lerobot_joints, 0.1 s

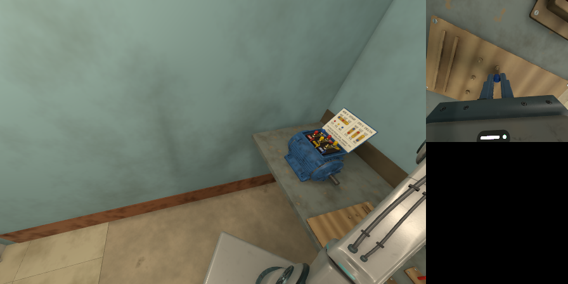R joints 26 42 -20 115 28 28 47, 399 -307 29, -1 0 -100, -92 40 0, 13. Torso joints 546. Base. Camera -2 180 750, 64 26 -73, 38 -92 0
{"j1.pos": 26.3, "j2.pos": 42.1, "j3.pos": -19.5, "j4.pos": 114.6, "j5.pos": 28.0, "j6.pos": 28.0, "j7.pos": 47.1, "grip.pos": 12, "t1.pos": 546.5, "forward.pos": 0.0, "left.pos": 0.0, "turn_left.pos": 0.0}

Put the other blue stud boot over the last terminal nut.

{"j1.pos": 21.7, "j2.pos": 38.1, "j3.pos": -22.9, "j4.pos": 114.3, "j5.pos": 25.7, "j6.pos": 32.7, "j7.pos": 51.0, "grip.pos": 0, "t1.pos": 546.5, "forward.pos": 0.0, "left.pos": 0.0, "turn_left.pos": 0.0}
